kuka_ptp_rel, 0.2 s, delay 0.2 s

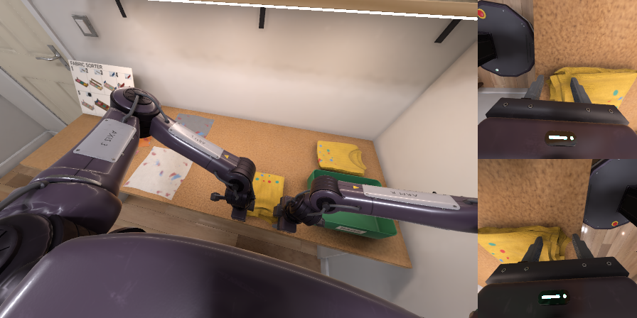R joints 77 41 -112 121 -52 -28 68, 340 -78 32, 13 21 -97, -99 -3 -14, 60. L joints 85 23 -119 117 -62 -26 92, 336 56 32, 14 -4 -99, 99 3 14, 54. Torso joints 748. Base. Camera 127 18 669, 57 15 -81, 26 -97 0

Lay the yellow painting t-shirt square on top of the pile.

R: PTP_REL {A1 -0.12, A2 -0.03, A3 -0.05, A4 -0.16, A5 0.15, A6 -0.03, A7 -0.17}
L: PTP_REL {A1 0.07, A2 -0.09, A3 -0.34, A4 -0.16, A5 0.38, A6 0.01, A7 -0.14}
SET_torso({t1 0.9})
